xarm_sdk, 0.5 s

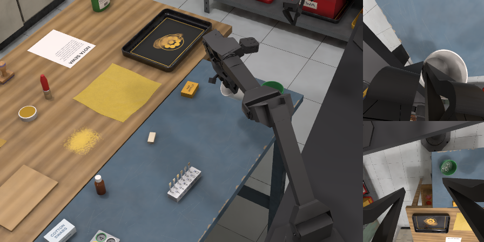R 311 -178 276, -1 -6 -100, -4 100 -6, 66. L 408 82 159, -28 -14 -95, 71 -70 -11, 4. Camera -65 1333 1377, 33 -62 -71, -91 -42 -6
right.set_servo_cartesian([311.4, -178.0, 276.3, -176.4, -0.9, -177.5])
right.set_gripper_position(850)
left.set_servo_cartesian([407.9, 81.9, 159.1, -173.6, 16.9, 47.2])
left.set_gripper_position(47)

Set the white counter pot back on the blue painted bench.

right.set_servo_cartesian([311.4, -178.0, 276.3, -176.5, -0.9, -177.5])
left.set_servo_cartesian([452.8, 113.6, 148.4, -174.1, -3.5, 45.2])
left.set_gripper_position(0)
